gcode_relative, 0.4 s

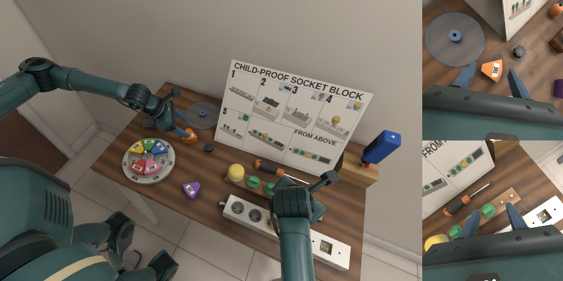R 518 -423 124, 58 -11 -81, -18 -98 1, 54. L 538 19 68, 42 -40 -82, -69 -72 0, 66. Base. Camera 202 -364 692, 45 35 -82, 60 -80 -1

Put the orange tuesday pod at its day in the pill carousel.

T2 G91 G1 X4.1 Y-5.8 Z-26.8 A0.1 B0.0 C0.4 S65.8
